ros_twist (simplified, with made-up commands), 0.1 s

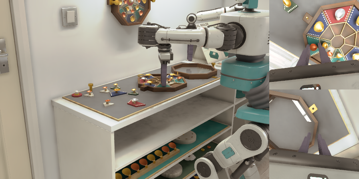R 569 -263 74, 0 0 -100, 75 -66 0, 27. L 404 195 50, 0 0 -100, 72 -70 0, 31. Base. Camera -614 1419 550, 67 -67 -32, -71 -71 -1

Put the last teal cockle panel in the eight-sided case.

right_twist: {linear: {x: 0.000, y: 0.000, z: 0.000}, angular: {x: 0.00, y: 0.00, z: 0.00}}
right_gripper: {position: 0.027}
left_twist: {linear: {x: 0.003, y: -0.003, z: 0.000}, angular: {x: 0.00, y: 0.00, z: 0.00}}
left_gripper: {position: 0.046}
cmd_vel: {linear: {x: 0.000, y: 0.000}, angular: {z: 0.00}}
